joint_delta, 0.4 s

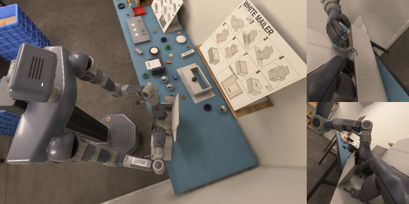R joints 20 25 -10 75 77 -100 -82, 467 -95 841, 3 56 -83, 5 83 56, 36, tips 15 22 124, 21 72 125, 4 73 125, -13 73 122, -28 74 109. L joints 4 23 -21 96 28 -82 -57, 498 40 821, 30 11 -95, -26 96 3, 30, tips 15 -24 124, 21 -69 126, 4 -70 125, -12 -71 122, -27 -73 109. Torso joints 534. Base. Camera 459 -272 1824, -1 38 -93, 100 -3 -2

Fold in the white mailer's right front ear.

R508516508535514467544504t500497500i500504501m500502500r500502500l501503500 L498498496487491502499507t500500500i502487501l500500500 B500500500
